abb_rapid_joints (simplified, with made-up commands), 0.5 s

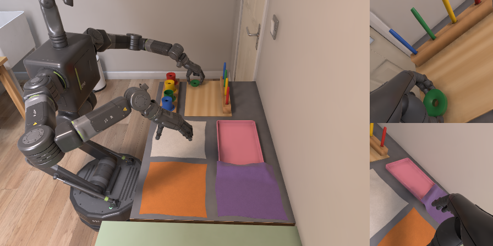R joints 99 61 -86 106 75 -65 33, 531 -262 212, 0 0 -100, 97 26 0, 96, tips 15 -12 123, 21 106 124, 4 106 125, -13 107 122, -28 104 102. L joints 41 60 -42 97 45 -62 39, 536 388 27, 0 0 -100, -99 -14 0, 48, tips 15 -15 125, 24 -78 125, 6 -77 125, -10 -40 63, -21 -39 56. Torso joints 253. Base. Camera 696 -934 891, -13 73 -67, 99 14 -4
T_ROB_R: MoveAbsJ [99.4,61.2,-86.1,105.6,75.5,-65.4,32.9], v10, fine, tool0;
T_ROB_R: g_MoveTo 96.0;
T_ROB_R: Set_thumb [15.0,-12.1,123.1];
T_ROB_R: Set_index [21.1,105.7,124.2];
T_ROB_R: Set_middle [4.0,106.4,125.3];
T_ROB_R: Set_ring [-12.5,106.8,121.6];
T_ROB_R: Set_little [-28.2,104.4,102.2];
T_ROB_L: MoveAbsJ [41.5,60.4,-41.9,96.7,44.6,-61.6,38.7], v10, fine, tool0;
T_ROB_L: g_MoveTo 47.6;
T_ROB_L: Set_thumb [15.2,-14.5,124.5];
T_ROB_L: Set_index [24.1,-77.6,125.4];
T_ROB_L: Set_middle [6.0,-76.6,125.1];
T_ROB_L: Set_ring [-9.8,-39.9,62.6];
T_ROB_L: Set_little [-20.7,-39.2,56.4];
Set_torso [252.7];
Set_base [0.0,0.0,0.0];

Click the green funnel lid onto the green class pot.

T_ROB_R: Set_thumb [14.9,-12.0,123.1];
T_ROB_R: Set_index [21.1,105.6,124.3];
T_ROB_R: Set_middle [3.9,106.3,125.3];
T_ROB_R: Set_ring [-12.6,106.7,121.6];
T_ROB_R: Set_little [-28.2,104.3,102.2];
T_ROB_L: MoveAbsJ [42.7,61.0,-41.3,98.0,45.8,-63.6,38.5], v30, fine, tool0;
T_ROB_L: g_MoveTo 32.6;
T_ROB_L: Set_thumb [17.4,-47.9,115.6];
T_ROB_L: Set_index [21.7,-58.9,121.4];
T_ROB_L: Set_middle [5.8,-58.9,119.4];
T_ROB_L: Set_ring [-9.7,-40.8,57.0];
T_ROB_L: Set_little [-21.1,-40.5,52.4];
Set_base [0.0,-0.2,0.0];
